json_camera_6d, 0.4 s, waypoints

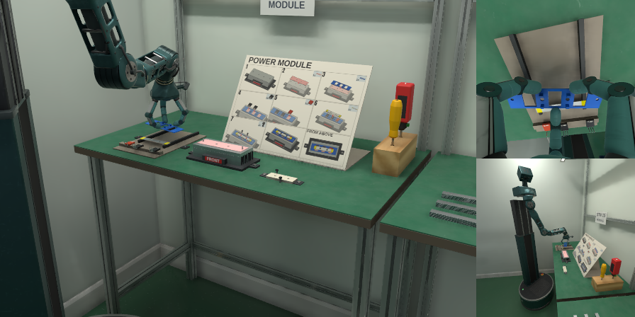R -237 -110 1627, 1 94 35, 28 33 -90, 50, tips 0 -32 139, 28 16 140, -30 18 141. Base. Camera 1303, -1 -94 -34
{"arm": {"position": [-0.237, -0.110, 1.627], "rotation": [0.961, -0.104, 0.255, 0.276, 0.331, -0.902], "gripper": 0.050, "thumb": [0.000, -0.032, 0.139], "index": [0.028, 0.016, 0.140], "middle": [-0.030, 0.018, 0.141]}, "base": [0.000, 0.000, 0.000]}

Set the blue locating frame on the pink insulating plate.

{"arm": {"position": [-0.187, -0.115, 1.572], "rotation": [0.949, -0.105, 0.299, 0.317, 0.314, -0.895], "gripper": 0.035, "thumb": [0.000, -0.031, 0.138], "index": [0.025, 0.014, 0.138], "middle": [-0.025, 0.014, 0.138]}, "base": [0.000, 0.000, -0.001]}
